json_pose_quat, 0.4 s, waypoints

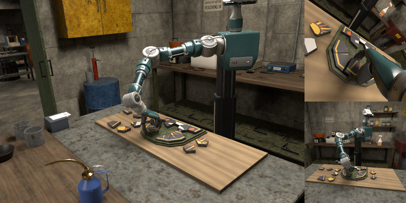R 299 -534 59, 0 0 -100, -45 89 0, 58, tips 15 13 125, 24 85 125, 7 86 125, -10 42 56, -22 42 50. Base. Camera 1536 -539 636, -95 2 -32, 4 100 -6
{"arm": {"position": [0.299, -0.534, 0.059], "rotation": [0.001, -0.233, 0.973, -0.001], "gripper": 0.058, "thumb": [0.015, 0.013, 0.125], "index": [0.024, 0.085, 0.125], "middle": [0.007, 0.086, 0.125], "ring": [-0.010, 0.042, 0.056], "little": [-0.022, 0.042, 0.050]}, "base": [0.000, 0.000, 0.000]}

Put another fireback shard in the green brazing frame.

{"arm": {"position": [0.298, -0.536, 0.051], "gripper": 0.043, "thumb": [0.018, 0.050, 0.114], "index": [0.022, 0.066, 0.123], "middle": [0.006, 0.065, 0.121], "ring": [-0.011, 0.042, 0.056], "little": [-0.021, 0.041, 0.051]}}
